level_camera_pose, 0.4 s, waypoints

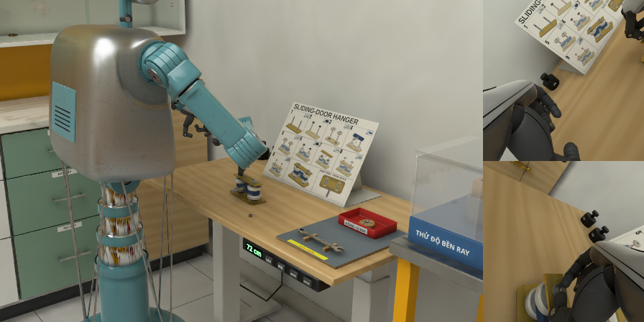R 3 681 1965, -1 100 -1, 17 1 99, 2, tips 17 34 106, 18 58 108, 7 43 67. L -161 607 2174, 0 100 0, -96 0 -29, 27, tips 16 -18 106, 17 -76 107, 6 -44 74. Base. Camera 749, 0 31 95, 100 0 0
R501670741499600499517501599002t500500500i500500500m500500500 L460652794500600500404500471027t500500500i500500500m500500500 B500500500

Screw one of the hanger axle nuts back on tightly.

R501671741500600500580500560000t501501499i501497498m500500499 Li500499500
